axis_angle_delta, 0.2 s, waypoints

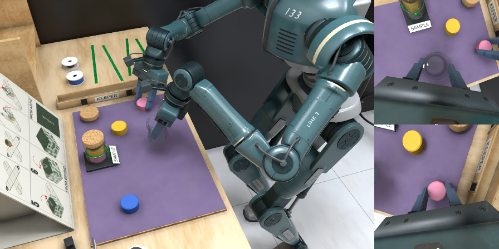R 518 -88 895, 36 18 -92, 46 -89 0, 42. L 514 89 941, 40 -22 -89, -50 -87 -1, 59. Base. Camera 659 910 1714, -20 -71 -68, -95 30 -3

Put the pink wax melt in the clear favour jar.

right position: 0.0 0.0 0.1; rotation: 0.83 -0.44 0.35 0.2; gripper: 3.9
left position: -0.6 -2.2 -1.2; rotation: -0.09 0.06 -0.99 0.6; gripper: 5.5
base: 0.0 0.0 0.0
